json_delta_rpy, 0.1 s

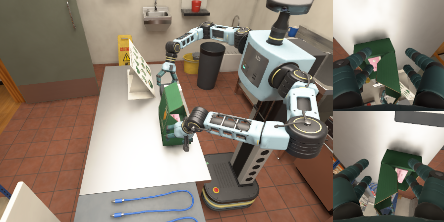R 508 -203 176, 23 42 -88, -96 -5 -27, 69, tips 19 -43 131, 19 43 131, -19 43 131, -19 -43 131. L 510 216 177, 23 -43 -87, 96 -3 27, 59, tips 18 38 131, 19 -38 132, -19 -38 131, -19 38 132. Base. Camera 636 775 834, -10 -74 -66, -99 12 2

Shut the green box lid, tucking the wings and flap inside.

{"left": {"position": {"x": 0.9, "y": 0.4, "z": 0.1}}}
